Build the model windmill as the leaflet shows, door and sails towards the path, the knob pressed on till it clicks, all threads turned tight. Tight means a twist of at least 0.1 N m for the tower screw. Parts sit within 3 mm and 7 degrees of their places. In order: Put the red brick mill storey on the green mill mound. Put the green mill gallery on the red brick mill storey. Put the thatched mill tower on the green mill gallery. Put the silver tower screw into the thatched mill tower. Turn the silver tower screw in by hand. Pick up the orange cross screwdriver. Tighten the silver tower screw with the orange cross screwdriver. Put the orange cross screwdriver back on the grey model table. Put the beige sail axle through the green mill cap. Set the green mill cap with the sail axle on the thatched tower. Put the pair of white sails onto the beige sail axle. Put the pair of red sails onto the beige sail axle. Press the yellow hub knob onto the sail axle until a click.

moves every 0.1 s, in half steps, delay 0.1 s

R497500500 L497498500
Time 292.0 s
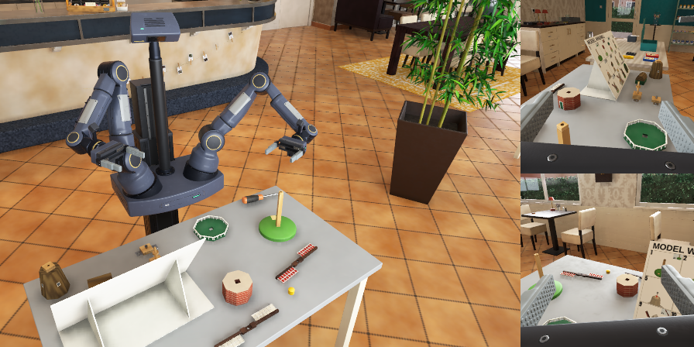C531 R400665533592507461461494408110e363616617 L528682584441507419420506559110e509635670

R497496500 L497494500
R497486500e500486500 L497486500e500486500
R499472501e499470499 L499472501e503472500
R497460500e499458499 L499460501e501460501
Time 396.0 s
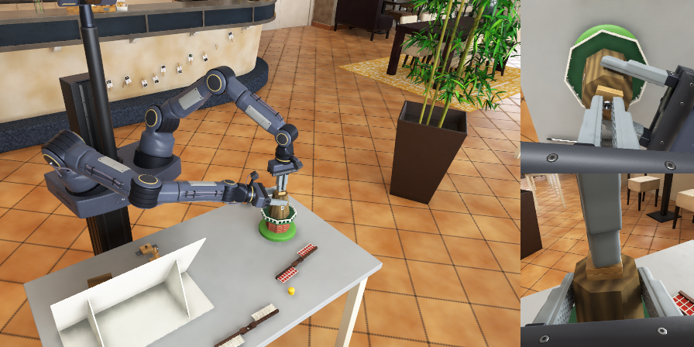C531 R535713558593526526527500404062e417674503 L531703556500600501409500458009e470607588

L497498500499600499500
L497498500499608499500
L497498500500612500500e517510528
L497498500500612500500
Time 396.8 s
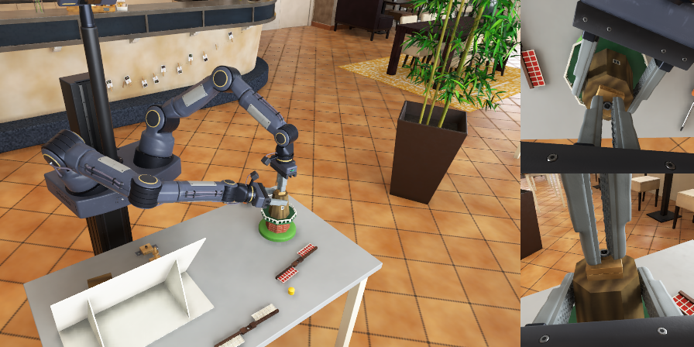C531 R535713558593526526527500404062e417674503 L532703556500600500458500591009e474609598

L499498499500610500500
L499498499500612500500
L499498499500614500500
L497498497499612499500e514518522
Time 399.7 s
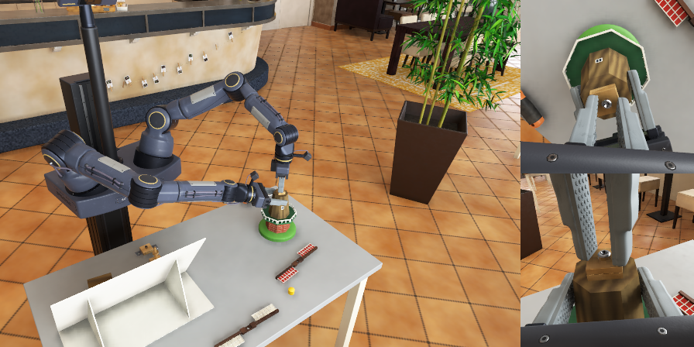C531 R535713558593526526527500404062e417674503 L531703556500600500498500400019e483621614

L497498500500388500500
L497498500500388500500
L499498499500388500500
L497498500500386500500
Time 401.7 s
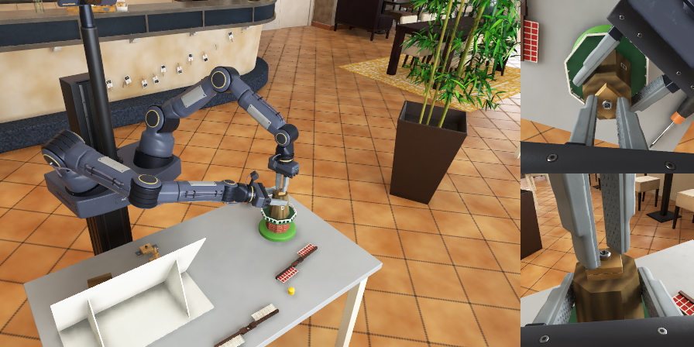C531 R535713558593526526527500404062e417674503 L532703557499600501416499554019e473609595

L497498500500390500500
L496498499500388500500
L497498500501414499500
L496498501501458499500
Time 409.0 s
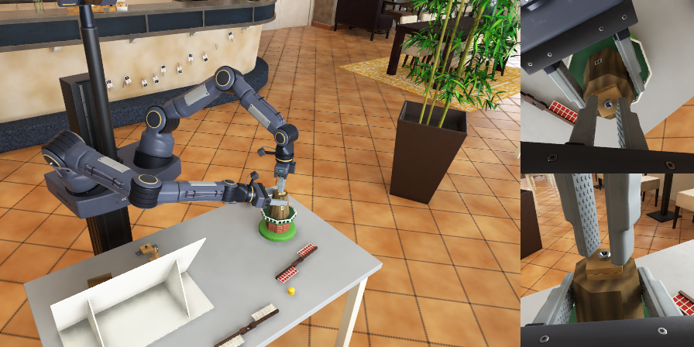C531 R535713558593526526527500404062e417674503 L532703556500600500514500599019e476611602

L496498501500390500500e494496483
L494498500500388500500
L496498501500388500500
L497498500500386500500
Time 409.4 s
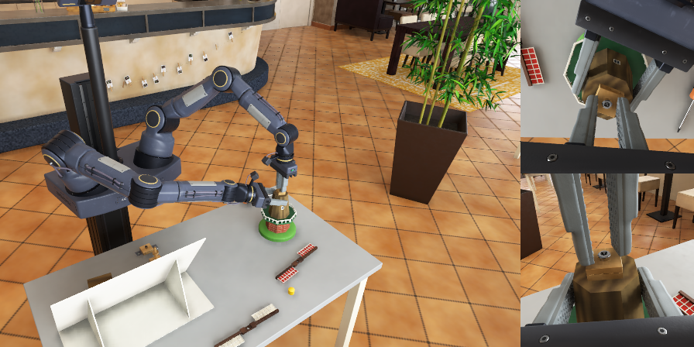C531 R535713558593526526527500404062e417674503 L531703556500600501437499578019e474609598

L497498500500388500500
L497498500500390500500
L497498500500388500500
L497498500500388500500e493500479
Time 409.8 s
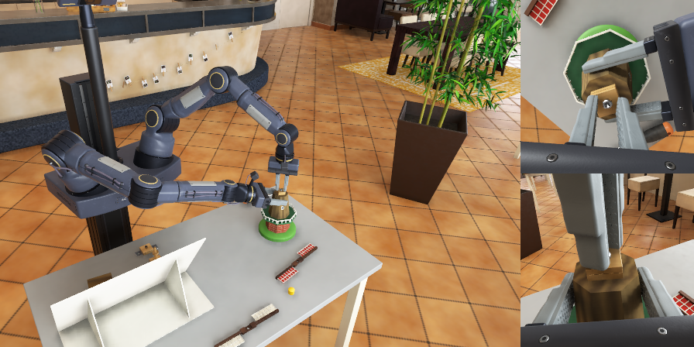C531 R535713558593526526527500404062e417674503 L532703556499600501400499505019e471608592

L496498499500412500500
L496498501501456499500
hold
L497498500
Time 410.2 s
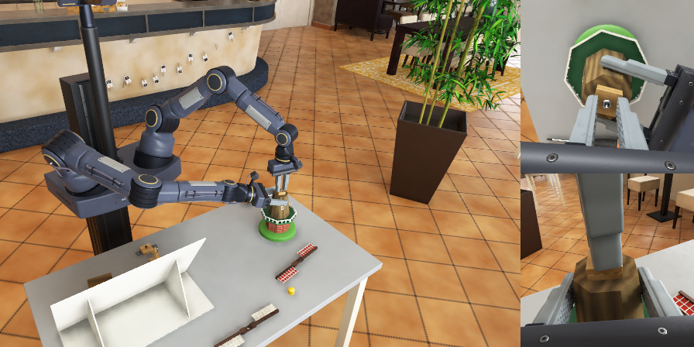C531 R535713558593526526527500404062e417674503 L531703556500600501410500456019e470607589

hold
hold
hold
L497500500
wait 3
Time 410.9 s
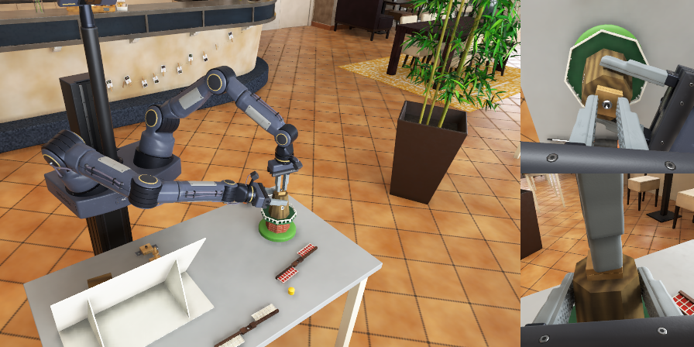C531 R535713558593526526527500404062e417674503 L531703556500600501410500457019e470607589

L497498500500500500481
hold
hold
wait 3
L497496500500522500500
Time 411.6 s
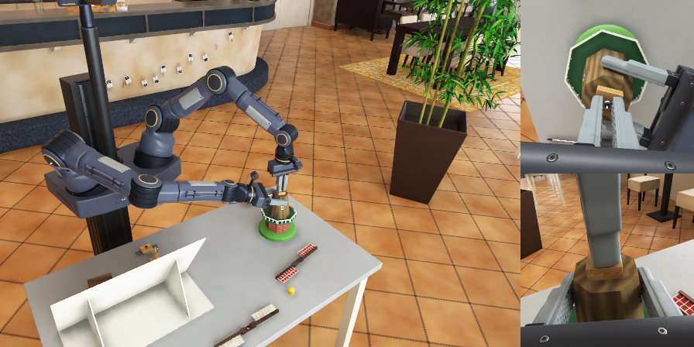C531 R535713558593526526527500404062e417674503 L531703556500600501410500457009e470608589

L497496500500564500500
L497496500499592499500
L497496500499604499500
L497496500500606500500
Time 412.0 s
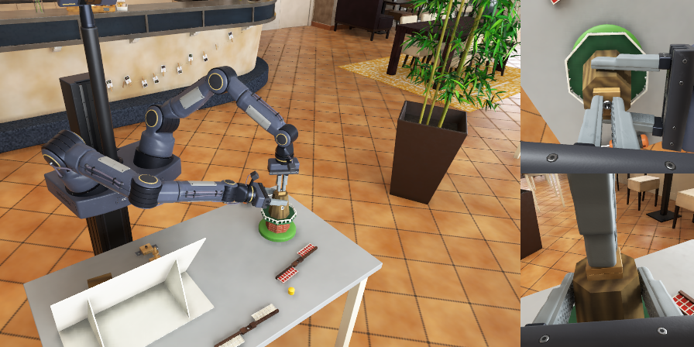C531 R535713558593526526527500404062e417674503 L531703556500600501400500494009e471608591

L497496500500606500500
L499496499500604500500
L497496500500602500500e516512524
L499496499500604500500
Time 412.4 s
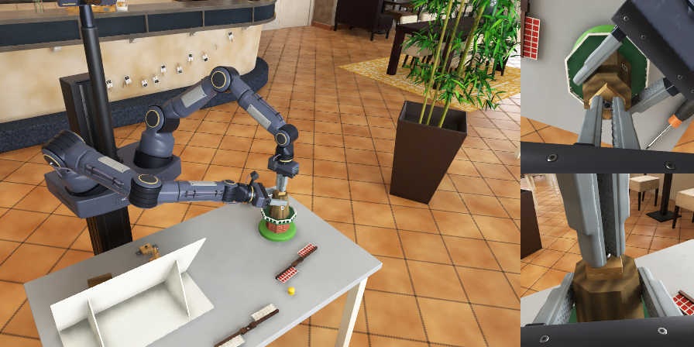C531 R535713558593526526527500404062e417674503 L532703557500600500425499566009e473609596

L499496499499604499500
L499496499499606499500
L497496497500606500500
L496496499500580500500
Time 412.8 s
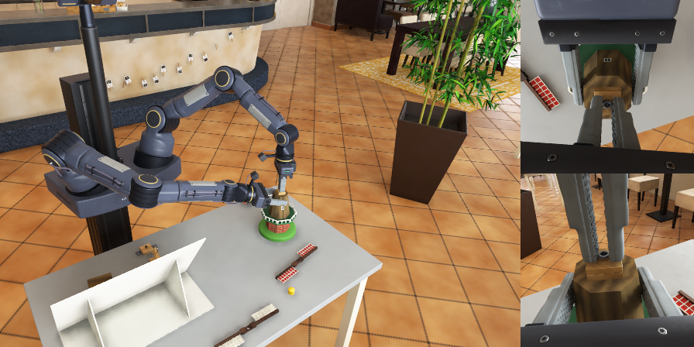C531 R535713558593526526527500404062e417674503 L532703556500600500493500600009e476611601

L496496499500540500500
L496496499500512500500
hold
hold
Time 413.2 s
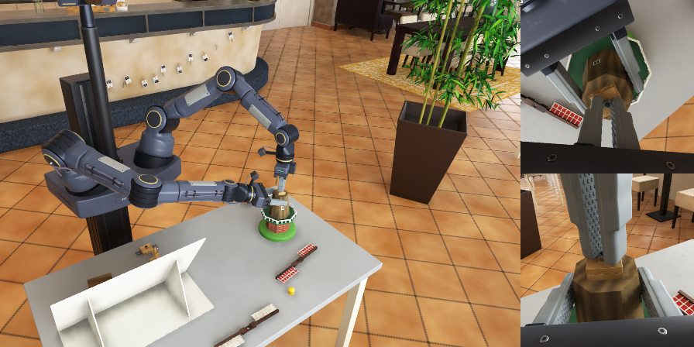C531 R535713558593526526527500404062e417674503 L532703556499600501528500596009e477612602

hold
L497496500499500499524
hold
hold
hold
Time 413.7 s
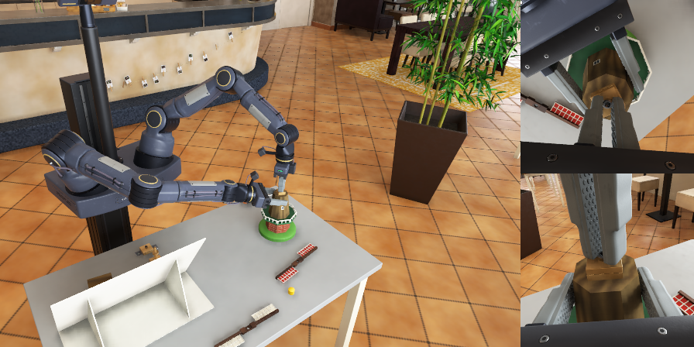C531 R535713558593526526527500404062e417674503 L532703556500600500529500596009e477612602

hold
hold
hold
L497486500
L497470500
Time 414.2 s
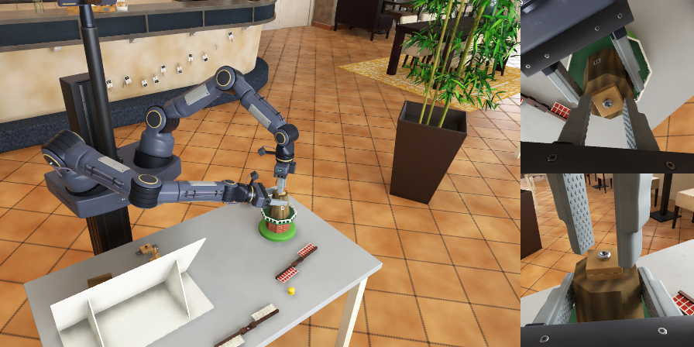C531 R535713558593526526527500404062e417674503 L532703556500600500529500596033e477611602

L496452499
L496444499
L496436499
L497438500
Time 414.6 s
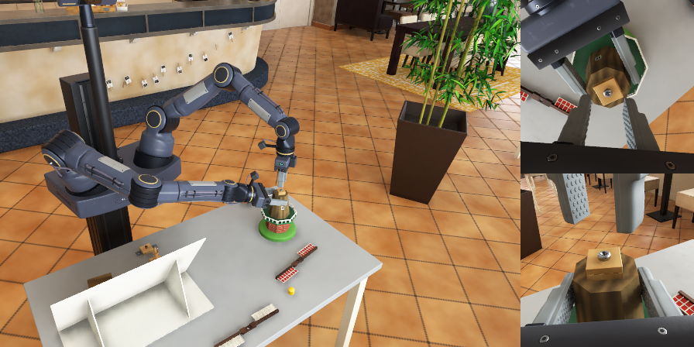C531 R535713558593526526527500404062e417674503 L532695556500600500529500596033e474608603

L497448500
L497462500
L496480499
L497492500
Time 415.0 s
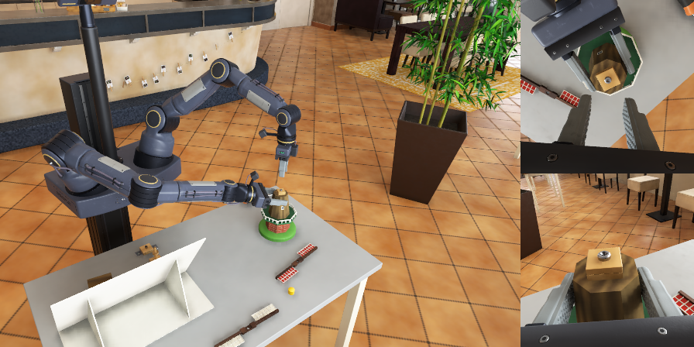C531 R535713558593526526527500404062e417674503 L532684556500600500529500596033e472605604

hold
hold
L493498518508516500527
L491498541518532501500
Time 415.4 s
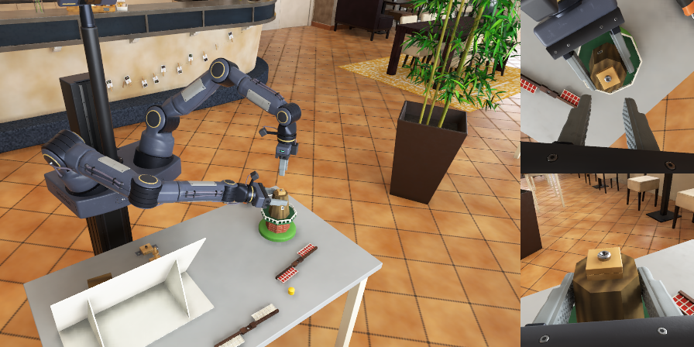C531 R535713558593526526527500404062e417674503 L532683557500600501530499595033e472605604

L488498564525550503500
L484498582531564502500e493490521
L484496591535570504500
L484498588537570502500
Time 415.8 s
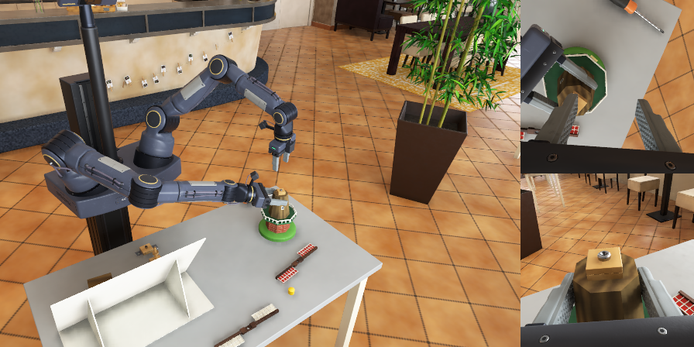C531 R535713558593526526527500404062e417674503 L530683571503598520565483574060e470603607

L483506584537572502500
L477518575535570504500
L468532567537572502500
L462548556537572502500
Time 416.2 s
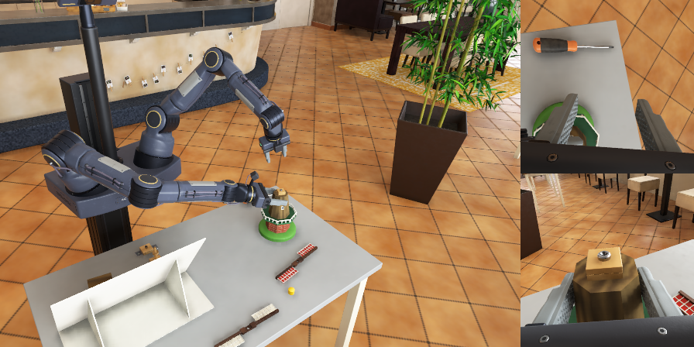C531 R535713558593526526527500404062e417674503 L526686589517590541593471525060e465597612

L452566543537570502500
L445580530535568504500
L442588519531562502500e522520474
L439596511528558502500e538536461
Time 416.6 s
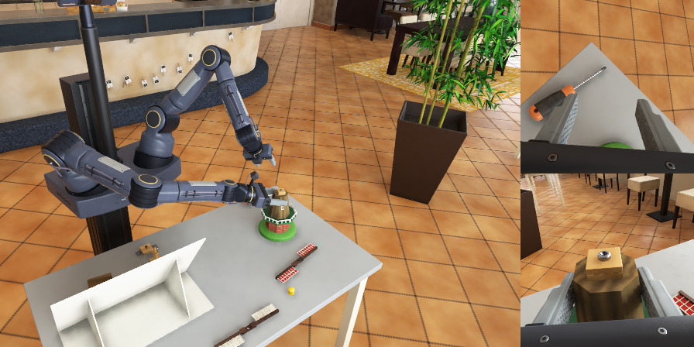C531 R535713558593526526527500404062e417674503 L516701597539578549591475467060e463596612

L438596506528554502500e546550447
L435600504528556502500
L441596504527554504500
L442594502525554503500
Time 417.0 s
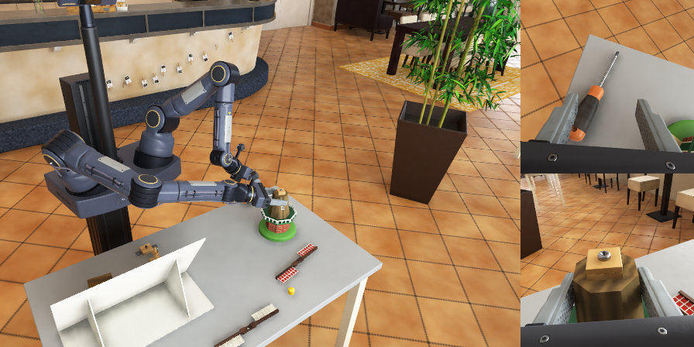C531 R535713558593526526527500404062e417674503 L503723599557569544569487429060e472606601

L449578501521546501500
L463554500516532501500
L480528500508518500500
L492508500503506500500
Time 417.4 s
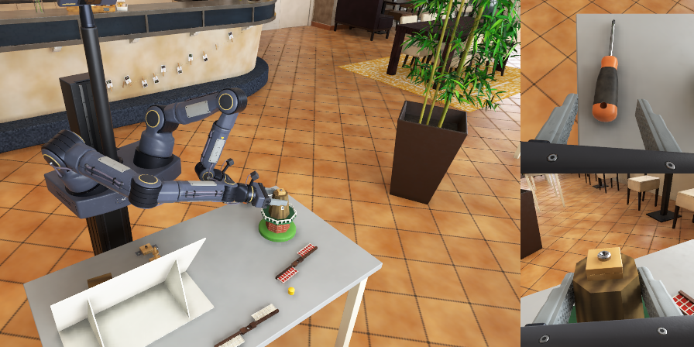C531 R535713558593526526527500404062e417674503 L494738599568564535545500411060e480626586

hold
hold
hold
hold
L504506504
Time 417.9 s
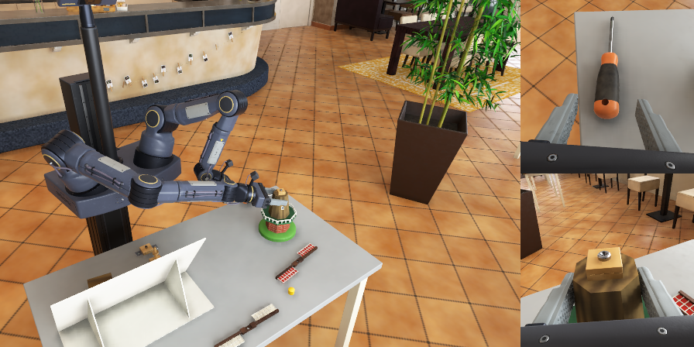C531 R535713558593526526527500404062e417674503 L494739599569564534544500410060e481628585

L514514508
L526524514
L531530517
L533534518
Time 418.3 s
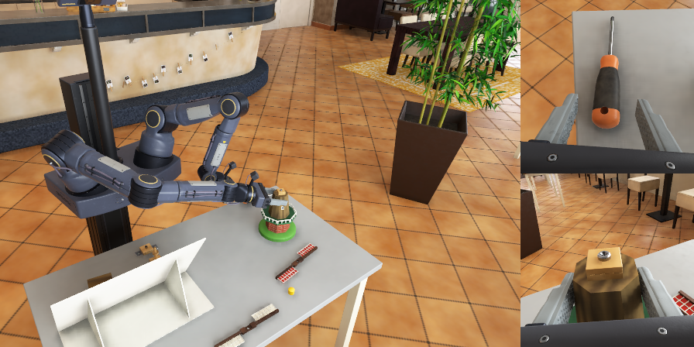C531 R535713558593526526527500404062e417674503 L499743601569564535545501410060e482630586

L533532518
L528524514
L520518511
L509508506
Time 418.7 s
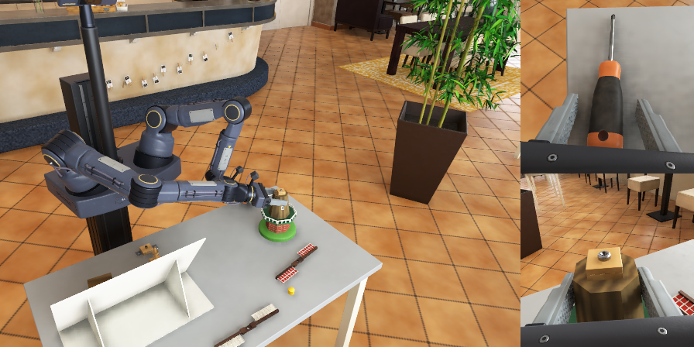C531 R535713558593526526527500404062e417674503 L506749605569564534544500410060e485636589

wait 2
L497498500500500500460
L499498499500500500460
L499498499500500500460
L497498500500500500460
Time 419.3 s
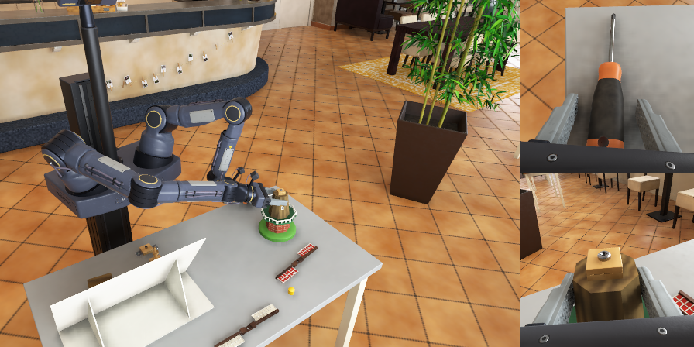C531 R535713558593526526527500404062e417674503 L506750605569564534544501410055e486637589

L497498500500500500460
hold
hold
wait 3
L497484500
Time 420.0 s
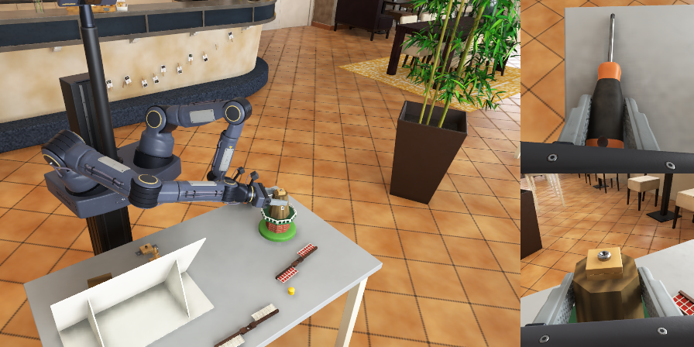C531 R535713558593526526527500404062e417674503 L506750605568564534544501410033e486637589

L497466500e495468514
L497446500
L499426501
L497408500499500499500
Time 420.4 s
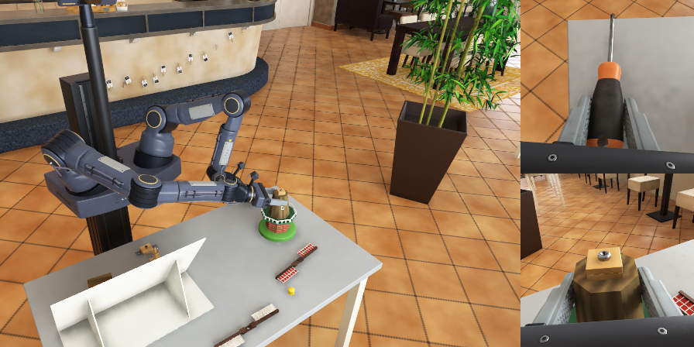C531 R535713558593526526527500404062e417674503 L506742605568565534544501410033e484630592

L497400500
L499396501
L500398500
L499416499
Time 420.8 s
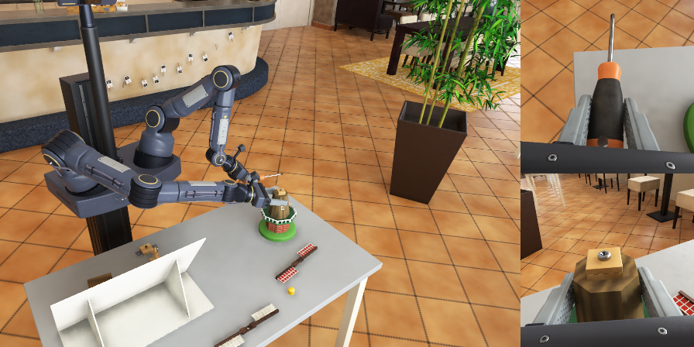C531 R535713558593526526527500404062e417674503 L506721605568565534544500410033e474609599

L497438500
L497468500
hold
hold
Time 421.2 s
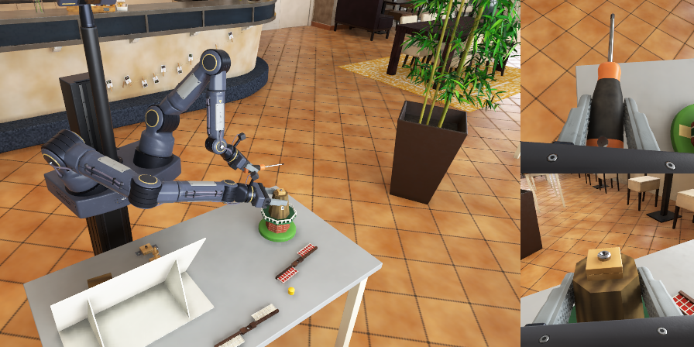C531 R535713558593526526527500404062e417674503 L506710605568565534545500411033e463596605

hold
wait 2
L499496501500498500500
L501494501500496500500
L504492499500494500500
